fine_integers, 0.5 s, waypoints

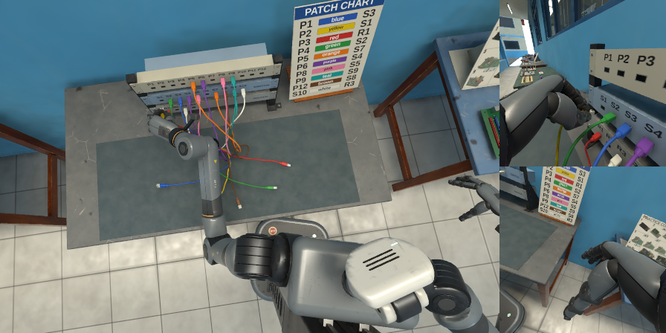R 310 -420 223, -7 29 -95, 98 18 -2, 96, tips 17 -13 122, 29 106 123, 6 107 125, -18 107 121. L 491 598 212, 65 25 -72, 4 -95 -30, 1, tips 19 -37 123, 24 -51 124, 6 -58 124, -14 -43 57. Base. Camera 126 240 1196, 21 3 -98, 12 -99 0
31030,-42000,22333,-18487,-22115,-2639,9600,1689,-1281,12190,2907,10606,12346,560,10710,12458,-1798,10693,12104,49070,59767,21176,-26595,991,-9955,96,1898,-3743,12317,2387,-5133,12392,560,-5843,12420,-1355,-4279,5664,0,0,0

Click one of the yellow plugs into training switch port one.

30969,-41952,22388,-18484,-22118,-2650,9600,1682,-1266,12195,2905,10593,12350,560,10697,12462,-1797,10676,12109,50336,60216,20468,-26516,731,-9852,0,1698,-4743,12017,2387,-5233,12392,560,-4843,11920,-1347,-4287,5666,-1,0,1
